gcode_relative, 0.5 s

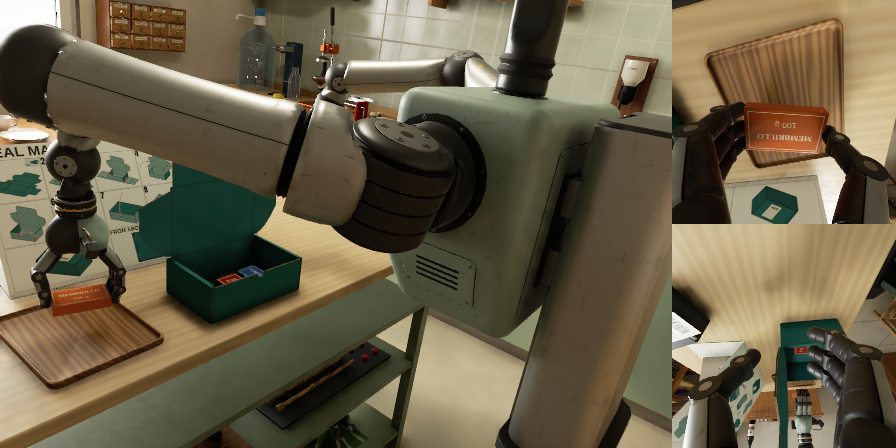R 639 -226 990, 0 42 -91, -100 2 1, 54, tips 0 -37 145, 23 35 147, 0 35 147, -23 35 147. L 602 310 909, 0 1 -100, 27 96 1, 84, tips 0 52 145, 23 -50 147, 0 -50 147, -23 -50 147. Base. Camera -194 650 1380, 58 -74 -35, -75 -65 12

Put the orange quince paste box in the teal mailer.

T1 G91 G1 X0.3 Y-0.3 Z-0.3 A0.0 B0.0 C0.0 S54.4
T2 G91 G1 X-22.0 Y-25.7 Z21.9 A-0.4 B0.1 C-47.7 S69.2
